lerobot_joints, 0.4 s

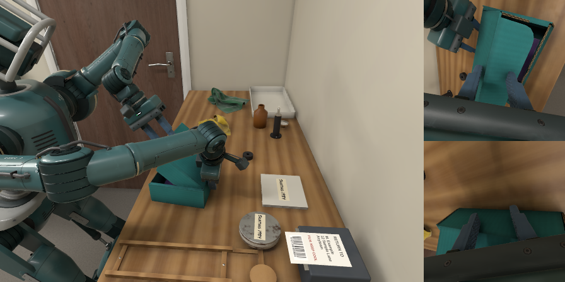R joints 99 14 -105 60 -57 67 45, 581 -6 44, 0 41 -91, -10 -91 -41, 50. L joints 129 21 -106 116 -93 71 0, 439 17 161, 56 -6 -82, -82 8 -57, 40. Torso joints 302. Base. Camera 635 -630 539, -8 86 -50, 100 8 -2
{"right_j1.pos": 99.4, "right_j2.pos": 13.8, "right_j3.pos": -105.2, "right_j4.pos": 59.6, "right_j5.pos": -56.8, "right_j6.pos": 67.5, "right_j7.pos": 44.9, "right_grip.pos": 45, "left_j1.pos": 129.3, "left_j2.pos": 20.7, "left_j3.pos": -106.2, "left_j4.pos": 116.2, "left_j5.pos": -92.6, "left_j6.pos": 71.4, "left_j7.pos": 0.5, "left_grip.pos": 37, "t1.pos": 301.9, "forward.pos": 0.0, "left.pos": 0.0, "turn_left.pos": 0.0}

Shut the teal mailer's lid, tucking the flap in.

{"right_j1.pos": 99.4, "right_j2.pos": 13.9, "right_j3.pos": -105.1, "right_j4.pos": 59.7, "right_j5.pos": -56.7, "right_j6.pos": 67.6, "right_j7.pos": 44.8, "right_grip.pos": 45, "left_j1.pos": 125.4, "left_j2.pos": 19.4, "left_j3.pos": -109.8, "left_j4.pos": 118.7, "left_j5.pos": -99.5, "left_j6.pos": 69.3, "left_j7.pos": 5.8, "left_grip.pos": 37, "t1.pos": 301.2, "forward.pos": -0.1, "left.pos": 0.1, "turn_left.pos": 0.0}
